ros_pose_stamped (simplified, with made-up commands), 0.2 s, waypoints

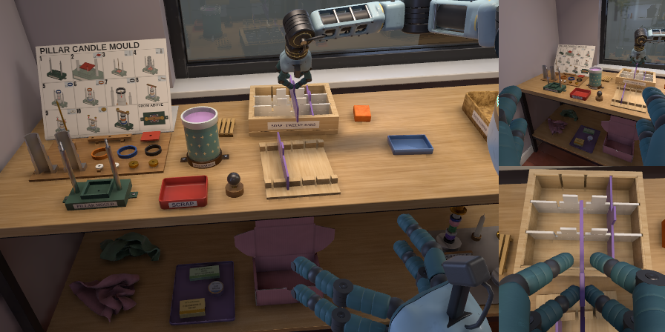R 556 -442 191, 16 -53 -83, -95 -31 1, 15, tips 19 -15 131, 19 16 131, -19 8 129, -19 -8 129. L 315 358 349, 70 -71 -7, -72 -70 -3, 112, tips 19 66 131, 19 -66 131, -19 -66 131, -19 66 131. Base. Camera 319 673 677, 27 -78 -57, -95 -30 -5
right_pose: {position: {x: 0.5561, y: -0.4417, z: 0.1913}, orientation: {x: 0.775, y: -0.563, z: 0.231, w: 0.172}}
right_gripper: {position: 0.0147}
right_thumb: {thumb_x: 0.0186, thumb_y: -0.0154, thumb_z: 0.1307}
right_index: {index_x: 0.0186, index_y: 0.0155, index_z: 0.1308}
right_middle: {middle_x: -0.0186, middle_y: 0.0081, middle_z: 0.1292}
right_ring: {ring_x: -0.0186, ring_y: -0.0077, ring_z: 0.1291}
left_pose: {position: {x: 0.3154, y: 0.3575, z: 0.3486}, orientation: {x: 0.672, y: -0.293, z: 0.630, w: 0.256}}
left_gripper: {position: 0.1117}
left_thumb: {thumb_x: 0.0186, thumb_y: 0.0661, thumb_z: 0.1310}
left_index: {index_x: 0.0186, index_y: -0.0662, index_z: 0.1310}
left_middle: {middle_x: -0.0186, middle_y: -0.0662, middle_z: 0.1310}
left_ring: {ring_x: -0.0186, ring_y: 0.0661, ring_z: 0.1310}
base: {forward: 0.0000, left: 0.0000, turn_left: 0.000}

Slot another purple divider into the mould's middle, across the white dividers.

right_pose: {position: {x: 0.5760, y: -0.5154, z: 0.1937}, orientation: {x: 0.767, y: -0.568, z: 0.240, w: 0.179}}
right_gripper: {position: 0.0151}
right_thumb: {thumb_x: 0.0186, thumb_y: -0.0151, thumb_z: 0.1307}
right_index: {index_x: 0.0186, index_y: 0.0153, index_z: 0.1307}
right_middle: {middle_x: -0.0186, middle_y: -0.0074, middle_z: 0.1213}
right_ring: {ring_x: -0.0186, ring_y: 0.0078, ring_z: 0.1213}
left_pose: {position: {x: 0.3155, y: 0.3575, z: 0.3486}, orientation: {x: 0.672, y: -0.293, z: 0.629, w: 0.257}}
base: {forward: 0.0001, left: 0.0001, turn_left: 0.000}
